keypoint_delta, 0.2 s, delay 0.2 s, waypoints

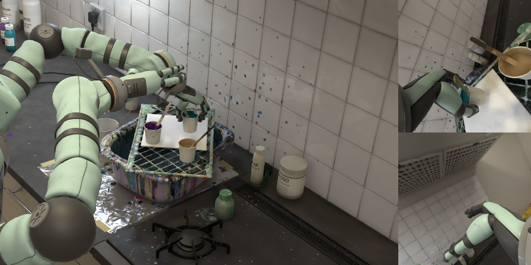R -54 546 1154, 19 19 96, 98 -15 -16, 81, tips 13 -10 103, 18 89 104, 3 90 105. L 25 870 1554, -6 96 27, -98 0 -19, 42, tips 13 -12 104, 18 -66 105, 3 -66 105. Camera 1052, 3 51 86, 100 -6 0

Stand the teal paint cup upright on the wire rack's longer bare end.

R500500500499501501499500501 L466480459521500509495500496t500494500i500504500m500503499
